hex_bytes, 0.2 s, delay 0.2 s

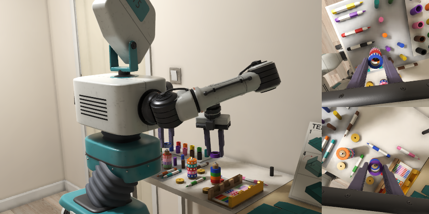R 202 482 1396, 8 98 16, 90 0 -43, 41. L 6 497 1592, 0 100 0, 83 0 56, 41. Base. Camera 618, -1 20 98, 100 4 0

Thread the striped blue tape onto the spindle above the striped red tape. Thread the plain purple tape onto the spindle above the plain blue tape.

800800800800800800B4E800800800800800800B3A800800800
